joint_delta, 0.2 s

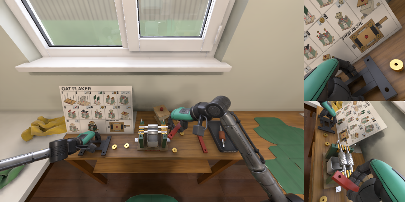R joints 13 29 -15 130 48 -91 -12, 383 -113 173, -1 -1 -100, 61 79 -1, 14, tips 16 30 124, 24 60 125, 5 59 125, -10 41 57, -22 41 52. L joints 43 85 -83 122 13 -38 79, 378 318 22, 3 0 -100, -100 0 -3, 49, tips 15 -15 124, 24 -79 126, 6 -79 126, -10 -43 56, -22 -42 51. Torso joints 320. Head 0 38. Camera 110 0 585, 75 0 -66, 0 -100 0

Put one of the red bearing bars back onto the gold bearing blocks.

R601455436449537463470486t502526490i498488495m500487494r500501499l500500500 L500500500500500501500485t502478496i499511498m499511497r500500500l500500500 E500500
